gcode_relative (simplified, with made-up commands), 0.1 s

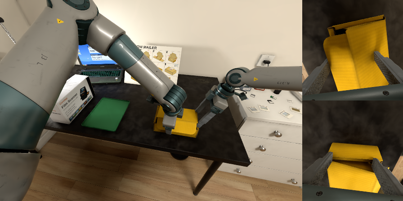R 617 -127 77, 0 35 -94, -100 5 2, 96. L 565 8 72, 43 -3 -90, 90 -6 43, 102. Base. Head 12 40. Camera 131 16 560, 75 16 -64, 21 -98 0

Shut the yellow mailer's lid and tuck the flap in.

T1 G91 G1 X0.0 Y0.0 Z0.0 A0.0 B0.0 C0.0 S95.8
T2 G91 G1 X3.2 Y-0.4 Z4.2 A-0.2 B-1.4 C-0.1 S92.3
